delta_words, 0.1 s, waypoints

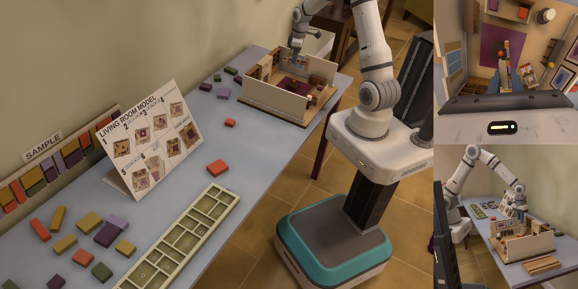R 386 926 1608, 0 100 -1, -30 -1 -95, 20. Base. Camera 1102, 1 68 73, 100 -1 0

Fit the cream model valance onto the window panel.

R right 13 down 1 away 37 cw 5 close 3 B499500500
